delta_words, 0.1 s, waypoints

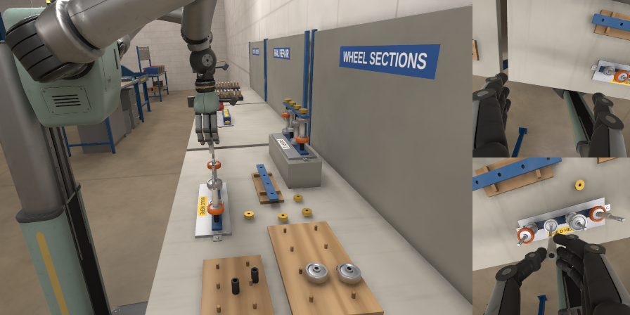R -94 261 891, 1 100 1, -10 1 -99, 13, tips 0 -15 145, 23 12 146, 0 15 147, -23 14 147. L -127 186 1244, 1 100 0, 18 0 -98, 126, tips 0 76 145, 23 -74 147, 0 -74 147, -23 -74 147. Base. Camera 488, -2 35 94, 100 5 0

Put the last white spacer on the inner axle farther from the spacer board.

R right 4 down 24 away 2 tipaway 0 close 3t500501500i500498499m500497499r500500499 L right 0 tipaway 0 B500500501
